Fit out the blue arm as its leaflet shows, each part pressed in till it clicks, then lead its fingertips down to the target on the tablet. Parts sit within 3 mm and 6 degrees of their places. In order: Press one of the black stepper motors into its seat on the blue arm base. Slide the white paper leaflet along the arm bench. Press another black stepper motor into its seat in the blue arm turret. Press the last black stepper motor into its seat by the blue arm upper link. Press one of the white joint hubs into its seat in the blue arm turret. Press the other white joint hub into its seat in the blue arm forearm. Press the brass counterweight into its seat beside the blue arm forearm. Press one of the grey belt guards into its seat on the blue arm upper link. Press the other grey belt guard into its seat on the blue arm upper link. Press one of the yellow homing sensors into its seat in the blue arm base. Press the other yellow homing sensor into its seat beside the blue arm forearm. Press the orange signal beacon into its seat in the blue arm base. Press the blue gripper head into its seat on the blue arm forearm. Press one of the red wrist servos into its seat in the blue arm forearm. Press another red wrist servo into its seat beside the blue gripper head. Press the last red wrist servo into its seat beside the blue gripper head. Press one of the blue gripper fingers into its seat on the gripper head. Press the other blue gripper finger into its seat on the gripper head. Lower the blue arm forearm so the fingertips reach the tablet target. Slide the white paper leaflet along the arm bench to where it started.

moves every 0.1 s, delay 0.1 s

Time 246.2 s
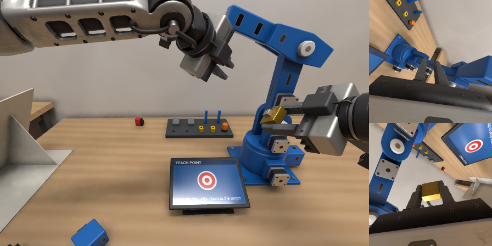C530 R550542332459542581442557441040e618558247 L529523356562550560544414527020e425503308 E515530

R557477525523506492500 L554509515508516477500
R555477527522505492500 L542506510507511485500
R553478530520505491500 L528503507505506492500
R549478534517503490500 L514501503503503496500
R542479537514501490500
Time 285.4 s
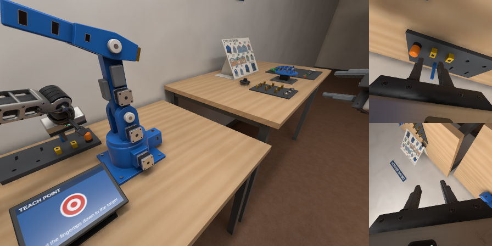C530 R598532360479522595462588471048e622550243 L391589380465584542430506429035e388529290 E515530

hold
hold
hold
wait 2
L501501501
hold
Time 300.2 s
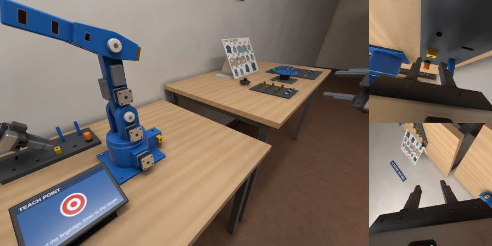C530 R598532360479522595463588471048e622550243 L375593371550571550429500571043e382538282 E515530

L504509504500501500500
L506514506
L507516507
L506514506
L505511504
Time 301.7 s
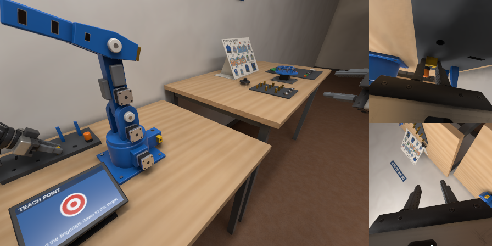C530 R598532360479522595463588471048e622550243 L379601374550570550429500571025e385542286 E515530

L499500500500481500500
L499500500500481500500
L499500500500483500500
L499499500500486499500
L500497500500491499500
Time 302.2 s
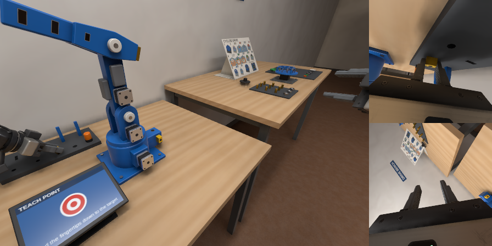C530 R598532360479522595462588471048e622550243 L378601375532571563411500546025e378538274 E515530

L500496499
L500494499
L500494500
L500492500
L500493500
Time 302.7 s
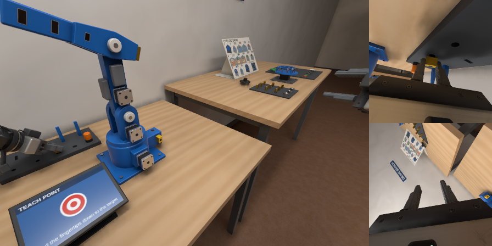C530 R598532360479522595463588471048e622550243 L378599375528571565408500539025e377537272 E515530

L500495500
hold
hold
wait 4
L499500499
hold
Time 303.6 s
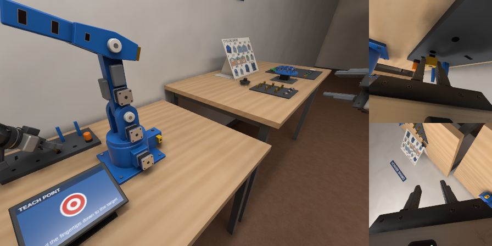C530 R598532360479522595463588471048e622550243 L378597375528571565408500539025e377537271 E515530

hold
hold
L502492499
L506483497500501501500
L517474491501504502500
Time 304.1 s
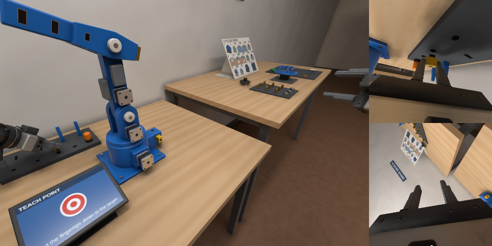C530 R598532360479522595463588471048e622550243 L379594374528571565408500539025e377537270 E515530

L529470484502508503500
L539466478502513505500
L545465475502516507500
L548465474503518510500e497503482
L549466473503519513500e499503488
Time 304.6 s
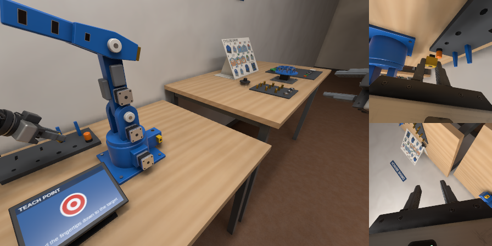C530 R598532360479522595463588471048e622550243 L397577364533571562418490556025e373536259 E515530

L548466474504519516500e499502495
L547464476505518519500e500499502
L545463479507517522500
L544460481509516525500
L542457484512515527500
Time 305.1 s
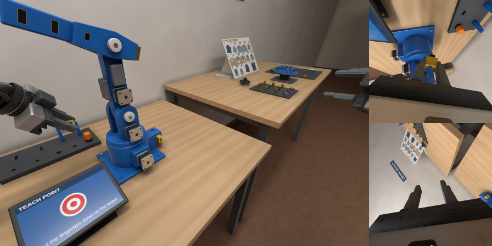C530 R598532360479522595462588471048e622550243 L421558351527576559449459576025e373537257 E515530

L539453488515512527500
L536451492517510527500
L534448495519508527500
L532445499522506525500e520476539
L530443502525505523500
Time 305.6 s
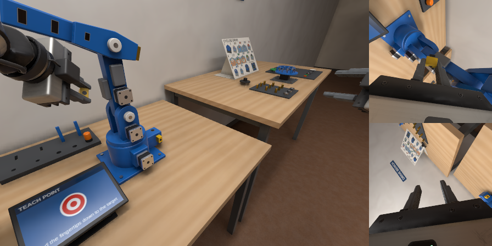C530 R598532360479522595463588471048e622550243 L441532346503563578494422563025e379530275 E515530

L525443505525504519500
L520448507523503516500
L511460508518503511500
L504474508512502506500
L500487506507501503500
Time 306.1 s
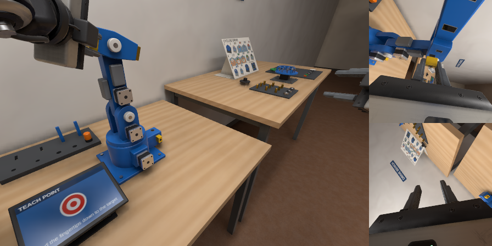C530 R598532360479522595462588471048e622550243 L451506349495528596522407528025e388520288 E515530

hold
hold
hold
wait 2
L498500502
L496500503499501499500
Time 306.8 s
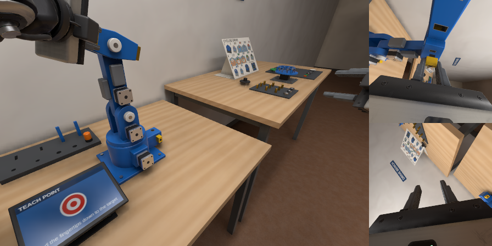C530 R598532360479522595463588471048e622550243 L451504350495524597524406524025e388520288 E515530

L495501504
L495500504
L496500504
L497500503
L498500503
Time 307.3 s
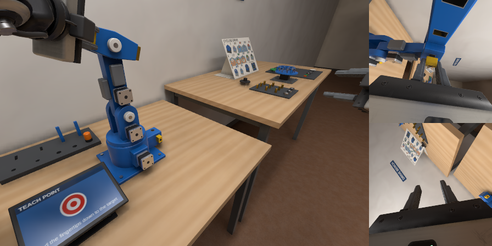C530 R598532360479522595463588471048e622550243 L449504352496525597523406525025e387521287 E515530

L497500503
L497500503
hold
hold
L496500504
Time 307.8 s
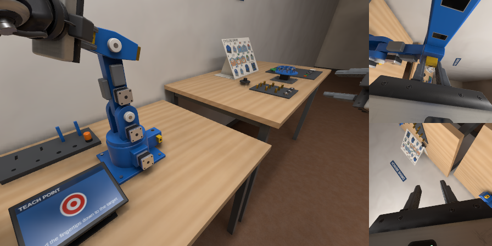C530 R598532360479522595462588471048e622550243 L448504354496525597524406525025e386522286 E515530

L493500506
L491500509
L490501510
L493501507
L496501505
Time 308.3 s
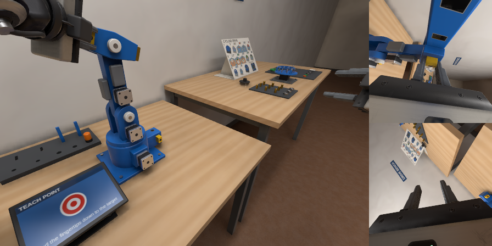C530 R598532360479522595462588471048e622550244 L447504354498525597524406525025e385522286 E515530

L496501504
R499500501
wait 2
L498501501
L501501499
hold
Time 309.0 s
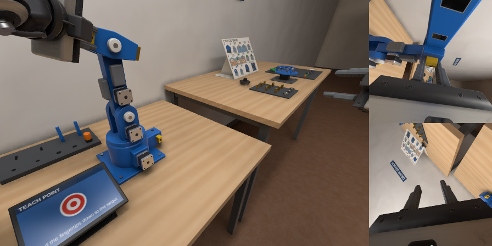C530 R598532360479522595462588471048e622550243 L448504354496524597524406525025e386522286 E515530

hold
hold
L500500500500500500500
hold
hold
hold
L500500500
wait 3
L500500500500500500510
L500500500500500500508
hold
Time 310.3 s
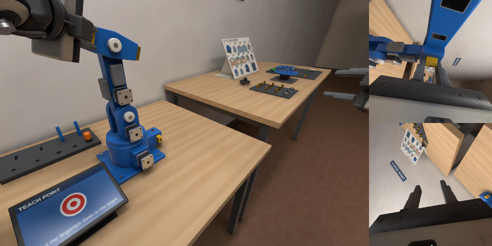C530 R598532360479522595463588471048e622550243 L448504354497524597524406525033e386522286 E515530

hold
L501500498
L505499491500499500500
L509499484
L509503481497501502500
L506512483492502505500
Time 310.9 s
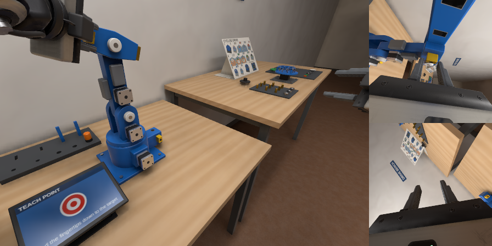C530 R598532360479522595462588471048e622550243 L450504350496524597524406525033e387521287 E515530

L499526489486504510500
L492540495481507514503
L482552503478510517500
L476558509478513519500
L472559514479515520500
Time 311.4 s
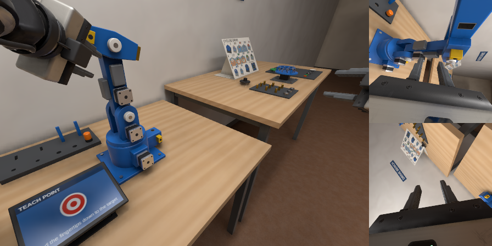C530 R598532360479522595462588471048e622550243 L447520346498549587545422544036e385523284 E515530

L470557518481516521504
L468553521484516520500
L467551523487515519500
L465548526490514519500
L464546528492513518504
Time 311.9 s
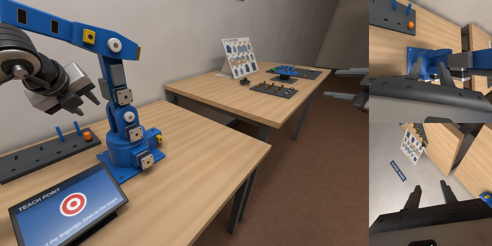C530 R598532360479522595463588471048e622550243 L431549355497574568580461546040e379532276 E515530

L463544530494512516500
L463542533497510515500
L464540536501507512500
L465538537503505510500
Re500500500 L468535535505504509500e506502511
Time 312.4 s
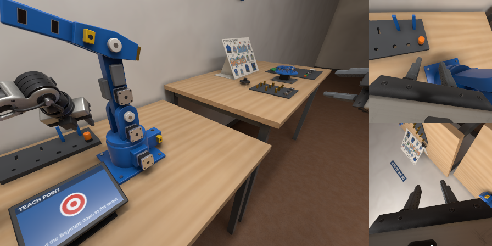C530 R598532360479522595463588471048e622550243 L412573372488577562594490532044e380535277 E515530

L472530532505503508503
L481521525505503505500
L489515517503502503500
L495506509502501502500
hold
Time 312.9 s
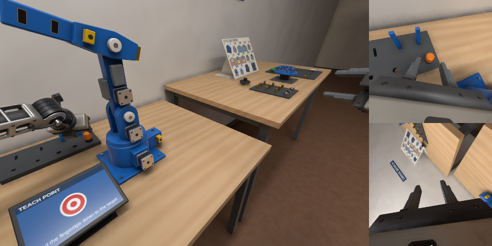C530 R598532360479522595463588471048e622550243 L398588386482572568597499526047e383537283 E515530

hold
hold
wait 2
L500501501
L500506504
L499513507
